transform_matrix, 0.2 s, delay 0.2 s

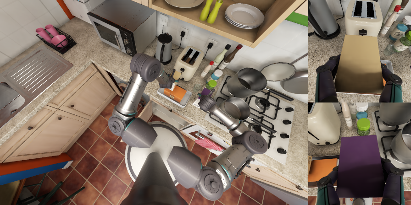R 437 -89 1117, 67 0 -74, 0 -100 0, 55, tips 0 -32 96, 8 34 97, -8 36 99. L 451 144 1119, 76 1 -64, 0 -100 -1, 57, tips 0 33 97, 8 -32 97, -8 -37 99. Camera 28 31 1720, 30 20 -93, 55 -84 0
right matrix: 0.744 -0.002 0.668 0.437 -0.002 -1.000 -0.001 -0.089 0.668 -0.001 -0.744 1.117; gripper: 0.055; thumb: 0.000 -0.032 0.096; index: 0.008 0.034 0.097; middle: -0.008 0.036 0.099
left matrix: 0.645 0.003 0.764 0.451 -0.004 -1.000 0.007 0.144 0.764 -0.008 -0.645 1.119; gripper: 0.057; thumb: 0.000 0.033 0.097; index: 0.008 -0.032 0.097; middle: -0.008 -0.037 0.099

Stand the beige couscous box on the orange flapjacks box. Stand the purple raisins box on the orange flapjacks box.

right matrix: 0.744 -0.002 0.668 0.436 -0.002 -1.000 -0.001 -0.089 0.668 -0.001 -0.744 1.118; gripper: 0.041; thumb: 0.000 -0.015 0.094; index: 0.008 0.014 0.095; middle: -0.008 0.035 0.099
left matrix: 0.645 -0.005 0.764 0.450 -0.009 -1.000 0.001 0.145 0.764 -0.008 -0.645 1.115; gripper: 0.042; thumb: 0.000 0.015 0.095; index: 0.008 -0.011 0.094; middle: -0.008 -0.037 0.098
